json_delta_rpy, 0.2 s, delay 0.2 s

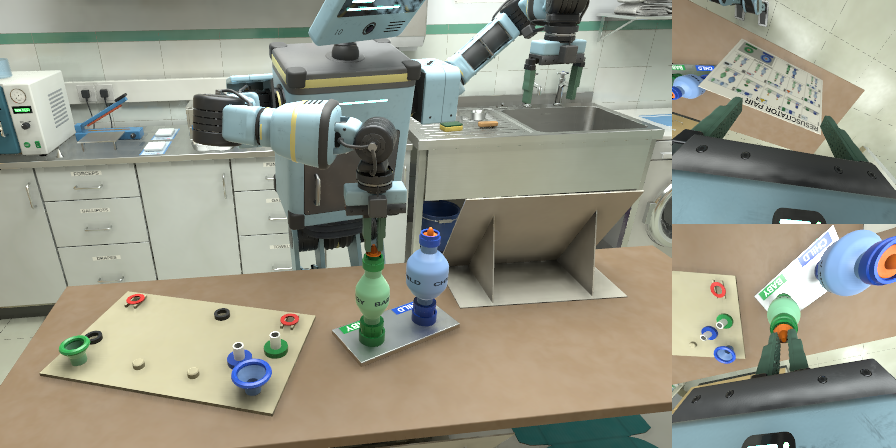R 503 -101 243, 0 0 -100, 23 97 0, 13. L 339 391 462, 0 0 -100, 0 100 0, 110. Base. Camera 1298 -424 700, -86 27 -43, 30 95 -1

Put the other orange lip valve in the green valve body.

{"right": {"position": {"x": 0.2, "y": -0.2, "z": -4.1}, "grip": 0.09}}
